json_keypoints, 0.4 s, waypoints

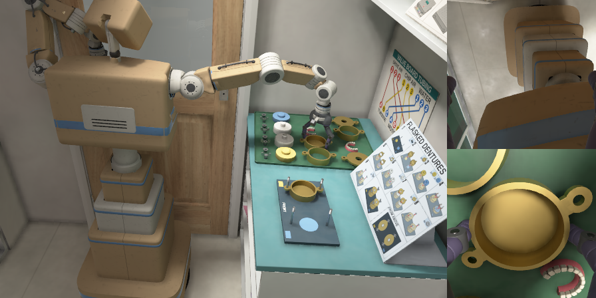R 110 -796 27, 0 0 -100, 57 82 0, 85, tips 0 -53 146, 0 49 147. L 185 128 172, 0 0 -100, 0 -100 0, 126, tips 0 75 146, 0 -74 147. Base. Camera -1247 -467 895, 82 4 -57, 7 -100 4
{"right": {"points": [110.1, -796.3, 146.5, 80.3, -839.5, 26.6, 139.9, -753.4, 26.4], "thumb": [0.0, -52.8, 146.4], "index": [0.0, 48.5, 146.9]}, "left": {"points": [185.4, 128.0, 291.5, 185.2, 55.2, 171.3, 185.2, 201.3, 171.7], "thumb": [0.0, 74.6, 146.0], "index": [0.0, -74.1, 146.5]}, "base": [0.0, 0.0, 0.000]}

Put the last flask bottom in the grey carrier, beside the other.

{"right": {"points": [110.3, -796.7, 175.8, 84.5, -834.4, 55.9, 136.1, -759.7, 55.7], "thumb": [0.0, -42.0, 146.3], "index": [0.0, 32.6, 145.9]}, "left": {"points": [185.4, 128.5, 291.5, 185.2, 55.6, 171.4, 185.2, 201.7, 171.6]}, "base": [0.1, 0.1, 0.000]}
